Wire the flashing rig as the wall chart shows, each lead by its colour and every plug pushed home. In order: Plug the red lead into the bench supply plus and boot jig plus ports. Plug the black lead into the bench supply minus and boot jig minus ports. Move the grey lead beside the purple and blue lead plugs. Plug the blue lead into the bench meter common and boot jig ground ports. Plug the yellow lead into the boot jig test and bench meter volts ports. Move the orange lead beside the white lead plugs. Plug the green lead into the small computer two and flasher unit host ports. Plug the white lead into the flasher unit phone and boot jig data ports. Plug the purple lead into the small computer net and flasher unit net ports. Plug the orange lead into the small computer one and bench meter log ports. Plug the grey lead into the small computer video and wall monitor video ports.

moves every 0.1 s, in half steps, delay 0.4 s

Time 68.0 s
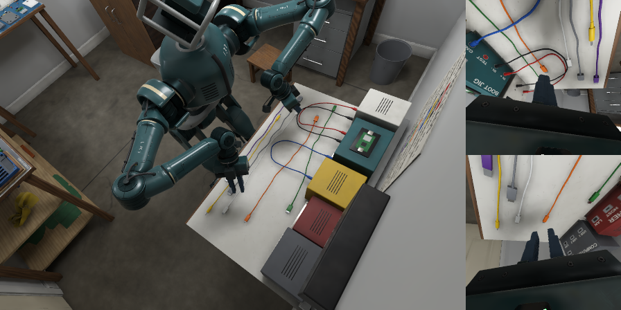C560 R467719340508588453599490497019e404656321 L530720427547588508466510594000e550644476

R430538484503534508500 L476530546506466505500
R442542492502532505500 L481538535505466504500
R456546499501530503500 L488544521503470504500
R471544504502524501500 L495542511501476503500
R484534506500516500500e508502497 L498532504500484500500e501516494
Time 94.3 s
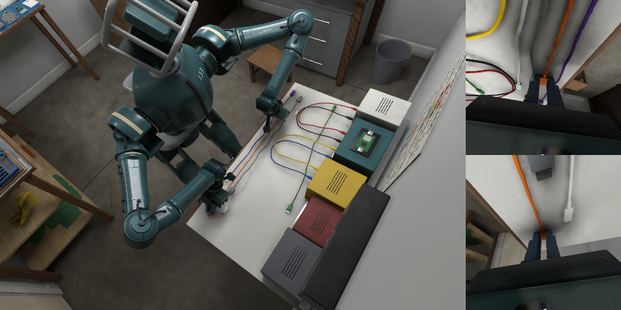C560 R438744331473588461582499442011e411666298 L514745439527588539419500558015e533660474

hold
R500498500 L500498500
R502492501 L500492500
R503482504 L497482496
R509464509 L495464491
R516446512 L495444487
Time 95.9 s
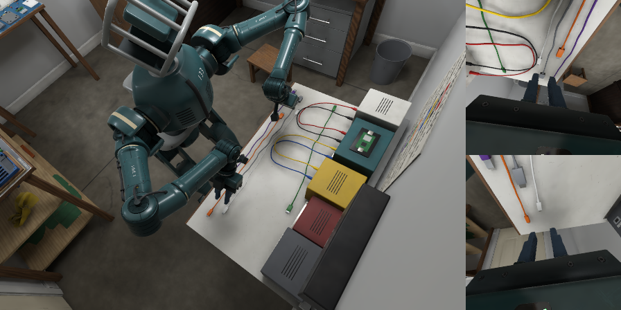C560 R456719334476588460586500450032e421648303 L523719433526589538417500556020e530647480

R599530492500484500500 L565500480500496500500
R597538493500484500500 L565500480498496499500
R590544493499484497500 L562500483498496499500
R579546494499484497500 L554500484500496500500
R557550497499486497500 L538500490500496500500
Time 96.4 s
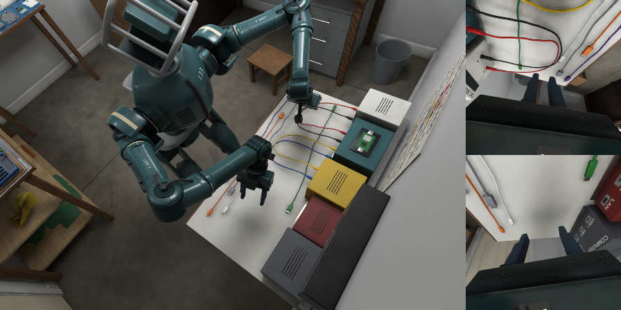C560 R483719332482588457593500462059e436650312 L541717428523588541414500550020e531646478

R535554497499490497500 L521500493
R514544498501492498500 L508500497
R503530499500496500500 L503500499
R501514498
R500506500
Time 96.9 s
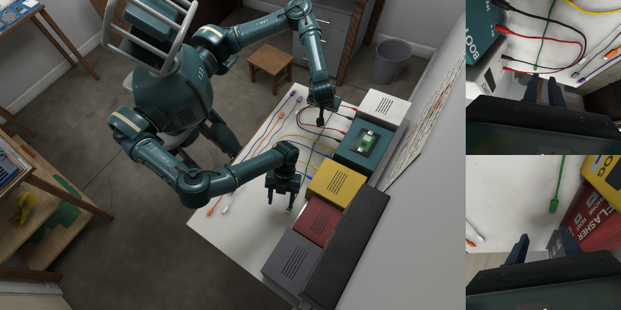C560 R505730330488588455597500475059e449658322 L556717424521588542412499547020e532648473

hold
hold
R502510501
R506518501
R506526501
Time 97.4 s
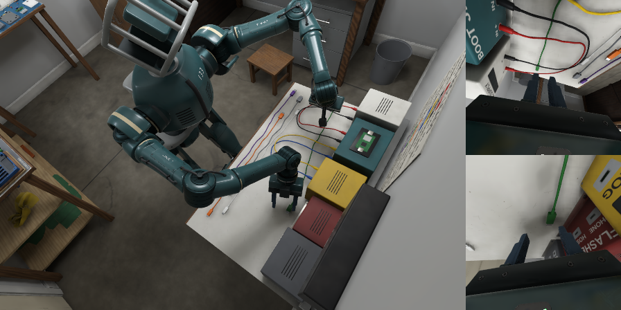C560 R507737330490588454598500478059e450662324 L557717424522588541412500547020e532648472

R504528502
R502524501
R500516500
hold
R497502501
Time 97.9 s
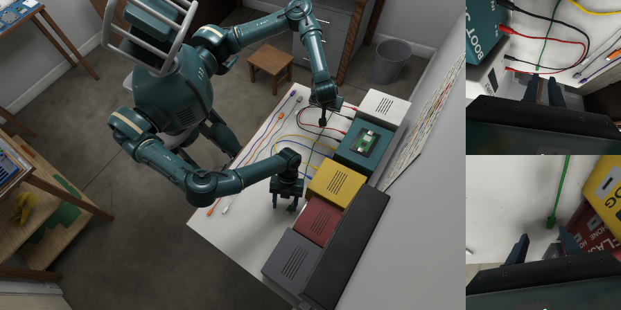C560 R508740330490588454598500478059e451664325 L557717424522588541412500547020e532648472

R490502506501502498500
R485502513501506498500
R487502518502516501500
R492502521502528501500
R497502521500534500500
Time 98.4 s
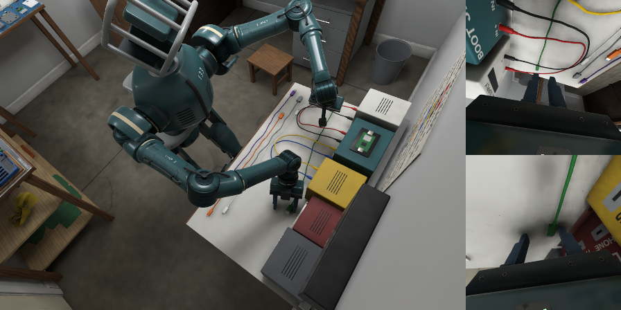C560 R508744330490588454598500478059e451667325 L557717424522588541412500547020e532648472

R500502518500536500500
R503504517502530501500
R503504512503522499500
R502504510501512498500
R500504504500504500460
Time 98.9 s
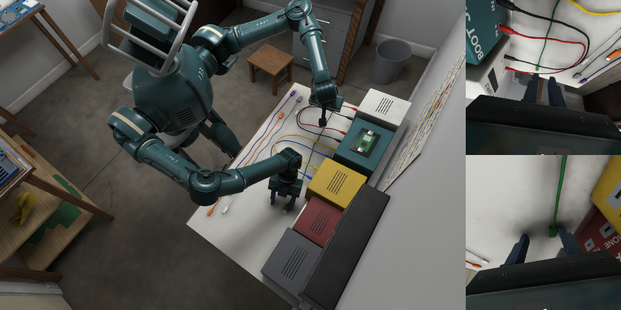C560 R505744334482588456592500461059e453668327 L557717424522588541412500547020e532648472

R501504503501502498460
R501504503501500498460
R503504499501500498460
R504504497500500500460
hold
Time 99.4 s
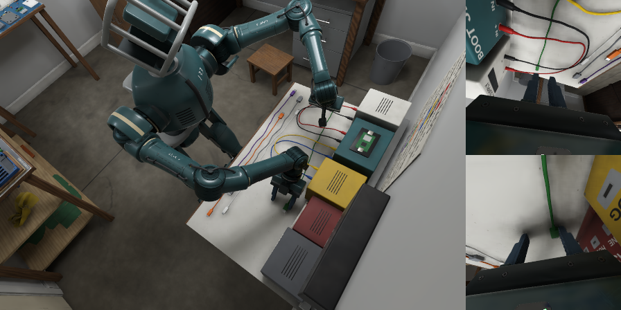C560 R505744336474588460584500446058e455670330 L557717424522588541412500547020e532648472

hold
hold
hold
hold
hold
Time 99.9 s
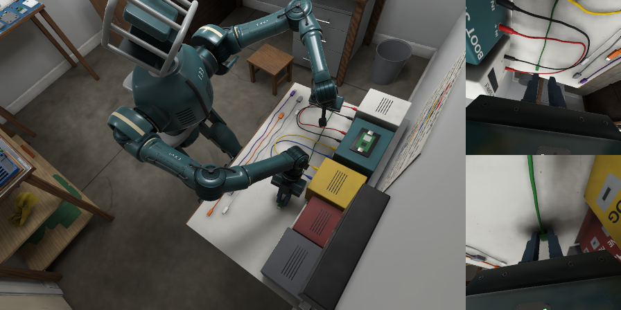C560 R506744337475588460584500446015e455670331 L557717424522588541412500547020e532648472

hold
R499496497
R495488496 L497500496
R485478486 L488500483
R473476474 L475500464500502500500
R456482459 L460500441500504500500
R441492447 L448500424500504500500e496492429
R434498439 L443500417500504500500
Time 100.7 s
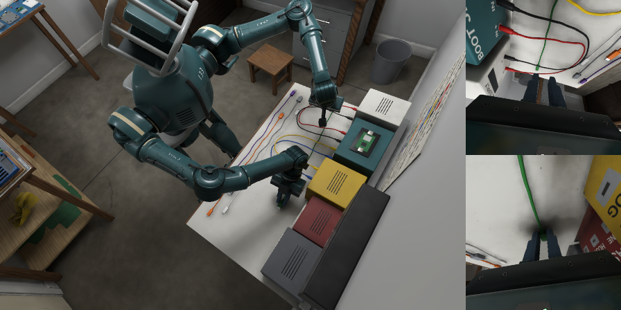C560 R505742336475588460584500446014e455669330 L557717423522588541412500547020e532648472

R433500436 L444500419500504500500
R435500433 L451502432500504500500
R438500430 L461500443500504500500
R444500428 L470500457
R446500427e435484464 L475502464
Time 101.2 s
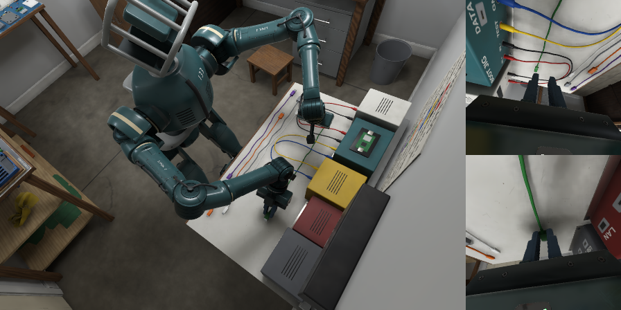C560 R491739323475588460584500446014e444664316 L545717405523588541413500550020e531647457

R448500424 L478502467500502500500
R445500425 L478502467
R445500425 L476502466500502500500
R448500424 L476506466499502502500
R448500424 L474512463
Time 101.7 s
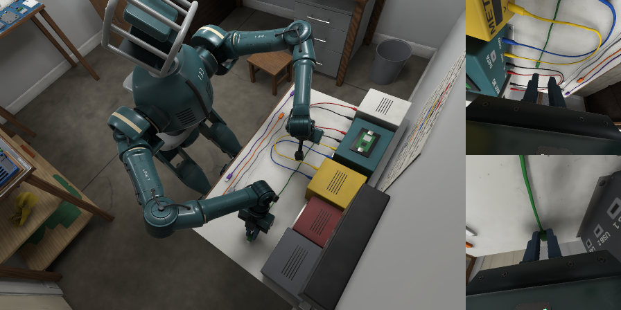C560 R475739304475588460584500446014e426661304 L536717392524588540414500551020e528648443

R445500425 L471516459500502500500
R445498425 L470520457500504500500
R448498424 L469522454
R447500426e447498494 L467524449498502499500
R447502426498500499500e453494497 L461528443500504500500
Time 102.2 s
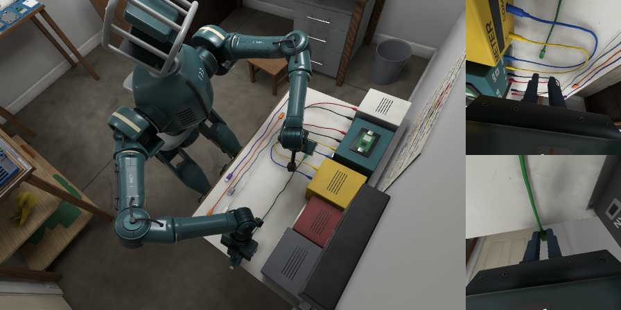C560 R461739284475588461584500446014e409660297 L529719382525588540415500553020e525650433

R450500429 L458534440500504500500
R454498435 L458542440500504500500
R468500456 L469548454
R482500473 L481552471498504499500
L493544488
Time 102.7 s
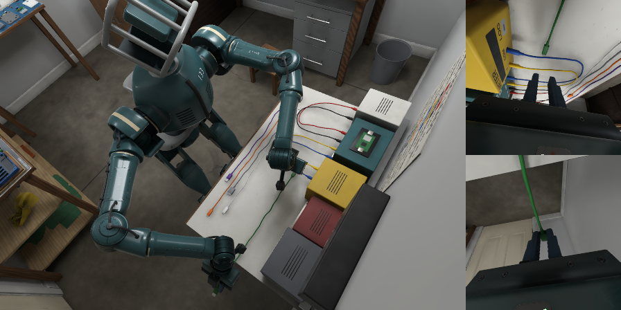C560 R446740264475588460584500446014e394660295 L520725368526588539417500556020e518655420

L497530496
R501500503 L500516500
hold
hold
hold
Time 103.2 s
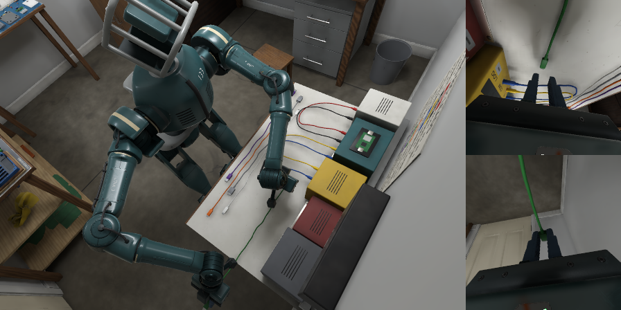C560 R440739255475588460584500446014e388660295 L514737359528588538418500558020e509664409

L501506494500502500500
L499516488
L497524488501502503500
L498528490499502502500
L500524496500502500500
L500516500
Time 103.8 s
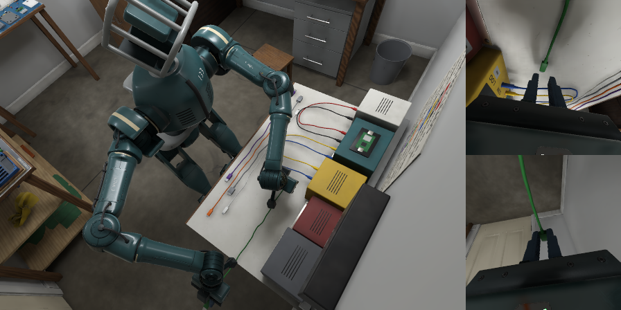C560 R440739256475588460584500446014e388660295 L514739359528588538419501558020e509666408

L500510500
hold
hold
L500504500500500500480
hold
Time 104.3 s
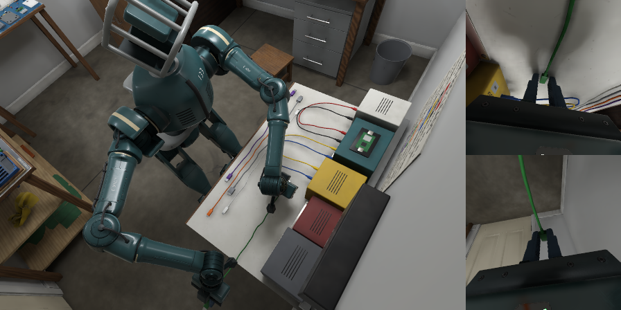C560 R440739256475588460584500446014e388660295 L514745357528588538420500560020e506670406

hold
hold
hold
hold
R500492500 L500494500
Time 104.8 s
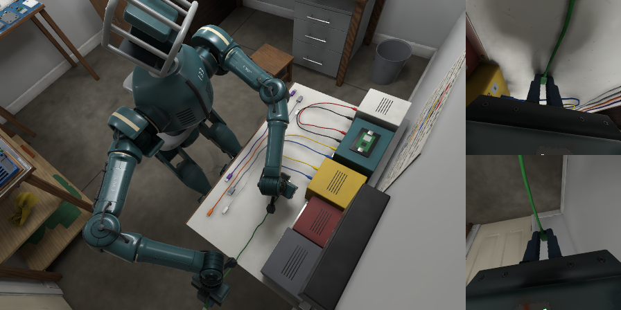C560 R440739256475588460584500446014e388660295 L514745357528588538420500560012e506670406

R502480501 L498482499499502502500
R508460506500496500500 L500458496500506500500
R514444513500490500500 L499438493500510500500
R523432522500480500500 L499420488500520500500
R530426530500472500500 L499410484500530500500
R534422534500466500500 L500406482500534500500
R538426536501466503500 L501410480500536500500
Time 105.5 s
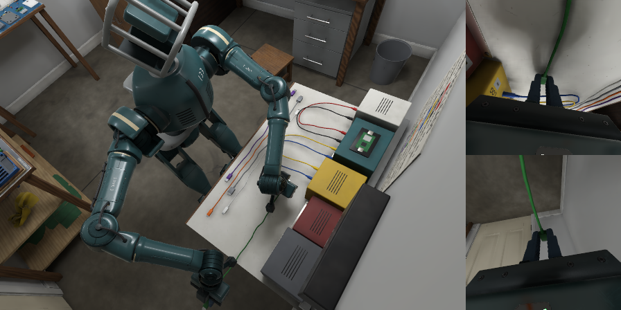C560 R441735256475588460585500447014e387659295 L514741356529588537421500561011e507668406

R540436537501464503500 L501420480500536500500
R540446537500464500500e500474504 L501434480501538498500
R538464536500464500500 L501456480501538498500
R540480537500464500500 L502474479500538500500
R540494537500464500500 L502490479500536500500
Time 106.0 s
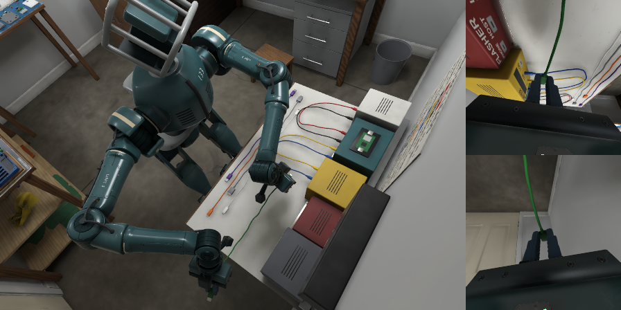C560 R449716264486588455596500471014e383653296 L514718352537588528440500580011e507653409

R540498537500464500500 L500498478500536500500
R540500537500464500500 L500500478500538500500
R540502537500464500500 L502500479500538500500
R538502536500464500500 L502502479500536500500
R539506539500464500500 L499506479500536500500
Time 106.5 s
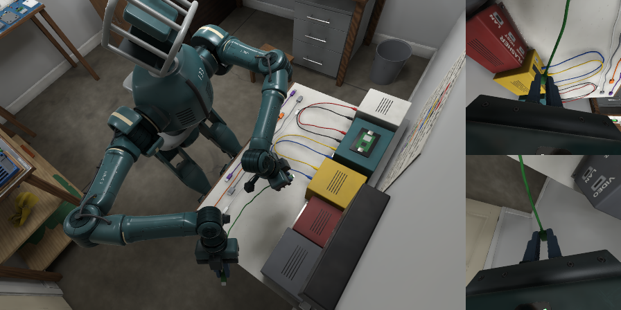C560 R460707274502588453600500504014e385649297 L514707346545588515470499596011e507646410

R539514539501464498500 L499516479500538500500
R540522537501464498500 L502526479500538500500
R538528536500464500500e518500500 L502534479498536499500
R540532537500464500500 L500538478498538499500
R540530537500464500500 L501536480500538500500
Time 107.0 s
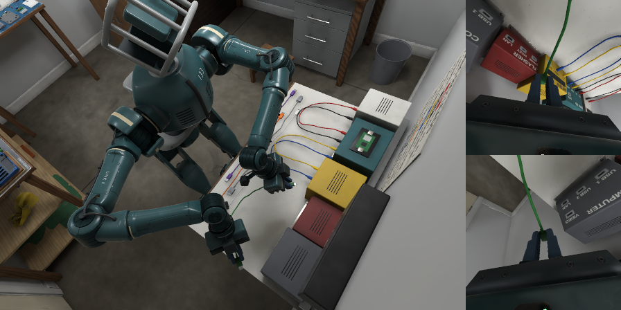C560 R470708284517588456593501537014e388648297 L514707341547588499505499600011e509645412

R537530534500466500500 L503532479500536500500
R533528523500470500500 L506528478500532500500
R529524509500474500500 L509526482500526500500
R520518501500480500500 L511520487498518499500
R512512497501488498500 L510512494498512499500
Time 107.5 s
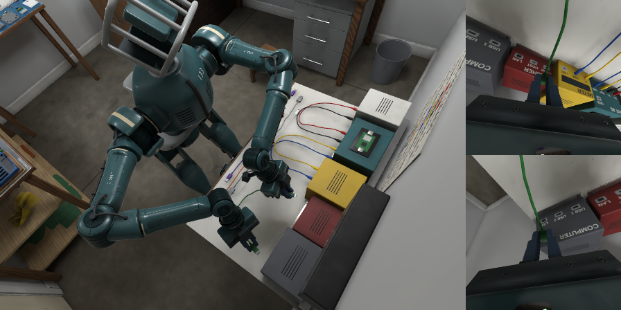C560 R481715294530588464576501566014e393650297 L514716335544588483539498592011e512650414

R505506498 L506506496
hold
hold
hold
R500512500 L498512499
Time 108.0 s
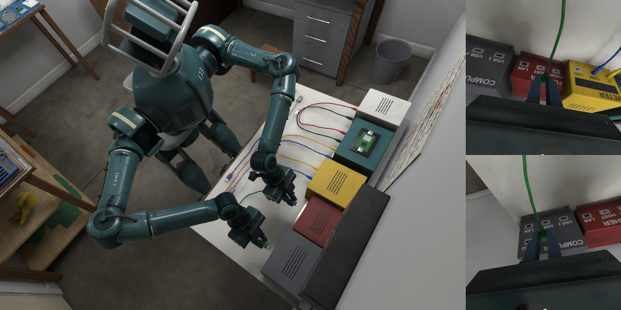C560 R488721297537588471560501580014e397652296 L517722331540588473558498581011e514654415

R502528501 L499526497502500501500
R502546501 L501544494
R502556501 L502552492
R504556502 L502552492
R507544499 L504542491
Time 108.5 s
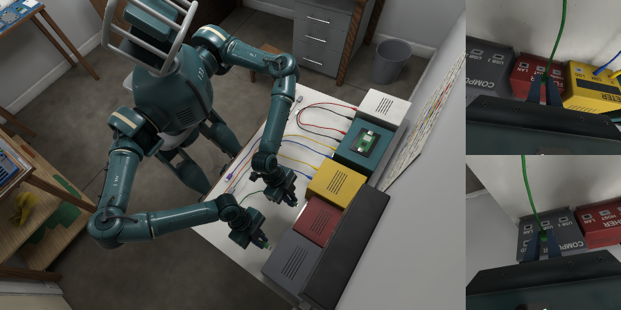C560 R488723297538588472560500580014e397653296 L517724331539588473559498581011e514655415

R511528496 L509528491
R512512493 L513514491
R513504491e516492503 L513504491
R513500491e516494503 L511500492
R511500492 L511500492
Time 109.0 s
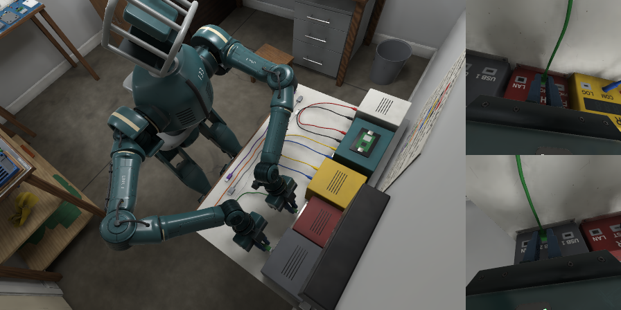C560 R489736297538588471560500580014e401658296 L518736328539588474559498581011e512662412

R511500492500500500500 L511500492
hold
R508500493
hold
hold
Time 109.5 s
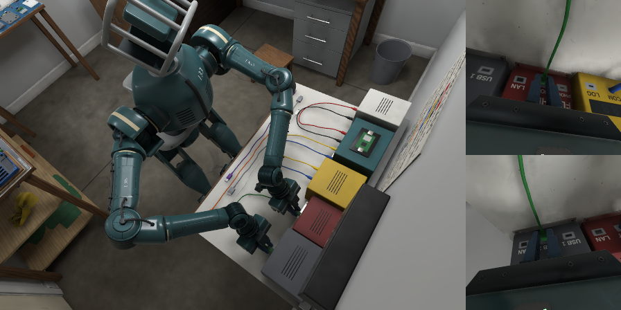C560 R491737295537589472560500580014e404658297 L520737327539588474559498581011e511664411

hold
R511500492
R512500490
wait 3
R512500490 L512500493
R515500487 L516500490
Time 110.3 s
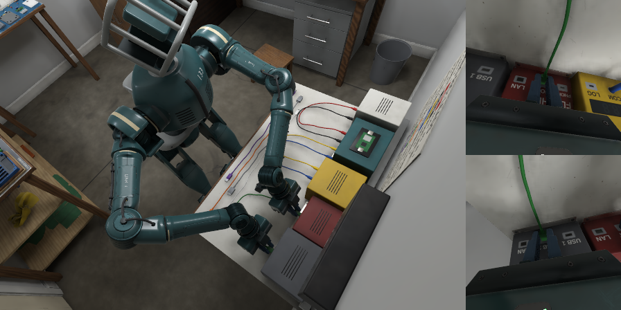C560 R492736295536589472560501580014e405658297 L520737327539589474559498581011e511664411

R515500487 L519500489
L517500488
R512500490 L510500494
R508500493 L504500497
R504500495 L500500500
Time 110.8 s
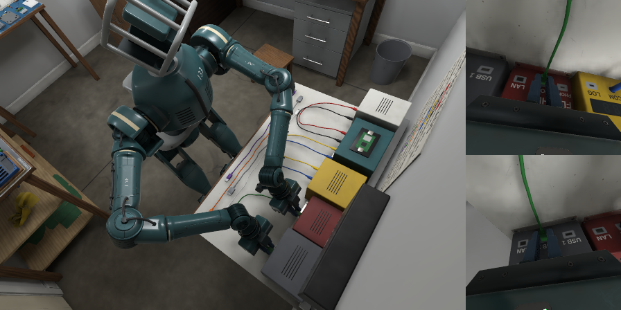C560 R492736294536589473560501580014e405658297 L520737326538589475559497581011e511665410

R501500498 L496500503
R501500498
hold
hold
L500500500500500500500
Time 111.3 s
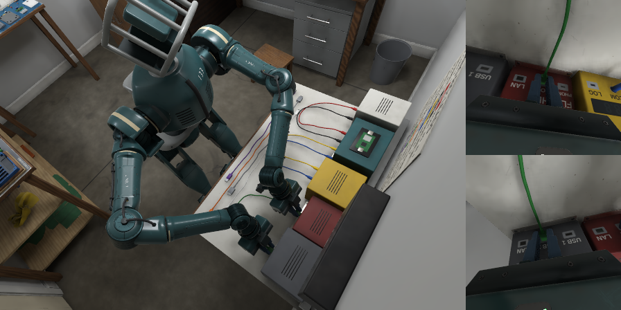C560 R492736294537589472560501580014e405658297 L521737326539588474559498581011e511665411

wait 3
R501500498500500500514 L499500502500500500515
R500500500500500500508 L499500502500500500508
hold
hold
R500498500 L500496500
R497490501 L496488503
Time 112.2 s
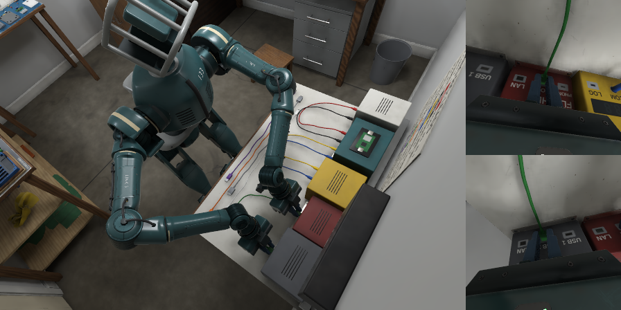C560 R492737294537589472560500580015e404659297 L521737326540588473559498581011e511664411

R493474505 L491474509502498501500
R486454511498502499500 L486456515502496501500
R481444517500508500500 L484442528500492500500
R473444523500516500500 L488440548500484500500
R469450527500524500500 L495448564500474500500
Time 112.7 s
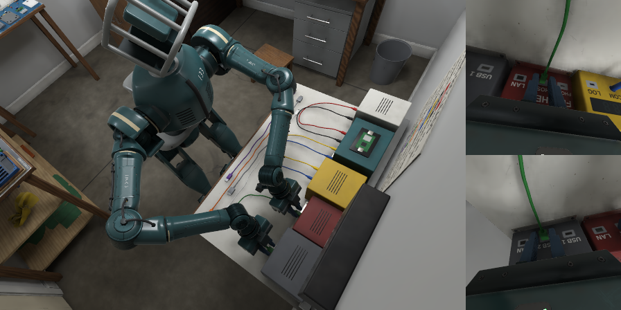C560 R492736294537589472560500580022e404658297 L520736327540588473559498581019e512664411

R468460529500530500500 L501456576500466500500
R470468530500532500497 L505466582500462500500
R470478530500534500500 L506476583502460501500
R470486530501534503500 L506486585502460501500
R469496527501534503500e519482507 L506494585500460500500
